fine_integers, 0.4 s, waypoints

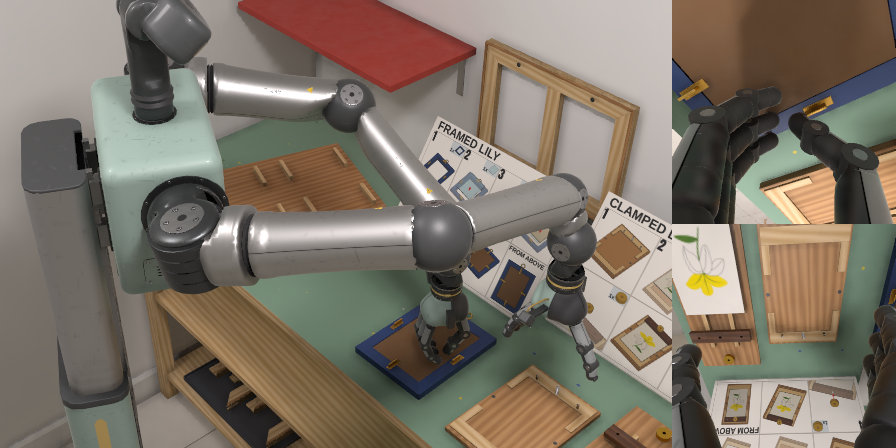R 660 -274 234, -1 0 -100, -47 88 0, 126, tips 0 -82 141, 23 80 144, 0 80 143, -23 79 144. L 545 -56 57, -1 -1 -100, 99 -10 -1, 7, tips 0 13 145, 23 -11 147, 0 -12 147, -23 -11 147. Base. Camera -1 -1373 1443, 20 77 -61, 97 -25 -1
66043,-27356,23418,7548,-30437,26,12610,0,-8202,14106,2303,7986,14377,0,8007,14331,-2303,7928,14365,54550,-5576,5715,-23295,-21070,192,710,0,1305,14473,2303,-1109,14679,0,-1174,14681,-2303,-1103,14675,0,0,0

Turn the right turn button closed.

66051,-27275,23425,7543,-30433,55,12610,0,-8189,14114,2303,7965,14376,0,7992,14333,-2303,7928,14368,57194,-6060,5376,-29656,-10479,90,754,0,1312,14455,2303,-1087,14707,0,-1118,14672,-2303,-1082,14703,0,-11,-4
